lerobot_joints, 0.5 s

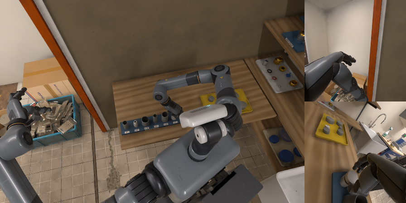R joints 56 59 -79 97 -91 101 23, 370 -213 86, 0 0 -100, -88 -47 0, 46, tips 17 15 123, 26 78 125, 6 78 124, -13 40 64. L joints 8 81 29 97 -88 57 -143, 566 372 571, 51 -53 -67, -86 -37 -36, 96, tips 17 13 122, 29 -106 123, 6 -107 125, -18 -107 121. Torso joints 746. Camera -20 228 1208, 42 -29 -86, -59 -81 -2
{"right_j1.pos": 55.8, "right_j2.pos": 58.6, "right_j3.pos": -79.2, "right_j4.pos": 97.1, "right_j5.pos": -91.4, "right_j6.pos": 100.9, "right_j7.pos": 22.9, "right_grip.pos": 48, "right_thumb_x.pos": 16.8, "right_thumb_y.pos": 14.9, "right_thumb_z.pos": 123.1, "right_index_x.pos": 26.4, "right_index_y.pos": 77.9, "right_index_z.pos": 124.7, "right_middle_x.pos": 5.6, "right_middle_y.pos": 77.8, "right_middle_z.pos": 124.5, "right_ring_x.pos": -13.2, "right_ring_y.pos": 40.1, "right_ring_z.pos": 63.6, "left_j1.pos": 7.5, "left_j2.pos": 81.1, "left_j3.pos": 29.5, "left_j4.pos": 97.5, "left_j5.pos": -88.1, "left_j6.pos": 56.6, "left_j7.pos": -142.8, "left_grip.pos": 100, "left_thumb_x.pos": 16.9, "left_thumb_y.pos": 12.6, "left_thumb_z.pos": 122.0, "left_index_x.pos": 29.1, "left_index_y.pos": -106.0, "left_index_z.pos": 123.5, "left_middle_x.pos": 5.6, "left_middle_y.pos": -106.9, "left_middle_z.pos": 124.6, "left_ring_x.pos": -18.0, "left_ring_y.pos": -107.0, "left_ring_z.pos": 121.0, "t1.pos": 746.4}

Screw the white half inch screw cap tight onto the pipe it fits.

{"right_j1.pos": 64.8, "right_j2.pos": 65.1, "right_j3.pos": -87.9, "right_j4.pos": 108.0, "right_j5.pos": -96.5, "right_j6.pos": 104.5, "right_j7.pos": 35.8, "right_grip.pos": 47, "right_thumb_x.pos": 17.1, "right_thumb_y.pos": 14.8, "right_thumb_z.pos": 123.1, "right_index_x.pos": 26.2, "right_index_y.pos": 77.7, "right_index_z.pos": 124.7, "right_middle_x.pos": 5.6, "right_middle_y.pos": 77.4, "right_middle_z.pos": 124.6, "right_ring_x.pos": -13.2, "right_ring_y.pos": 40.1, "right_ring_z.pos": 66.1, "left_j1.pos": 7.5, "left_j2.pos": 81.1, "left_j3.pos": 29.4, "left_j4.pos": 97.5, "left_j5.pos": -88.2, "left_j6.pos": 56.5, "left_j7.pos": -142.8, "left_grip.pos": 100, "left_thumb_x.pos": 16.8, "left_thumb_y.pos": 12.6, "left_thumb_z.pos": 122.0, "left_index_x.pos": 29.1, "left_index_y.pos": -105.9, "left_index_z.pos": 123.5, "left_middle_x.pos": 5.6, "left_middle_y.pos": -106.9, "left_middle_z.pos": 124.6, "left_ring_x.pos": -18.0, "left_ring_y.pos": -107.0, "left_ring_z.pos": 121.0, "t1.pos": 747.0}
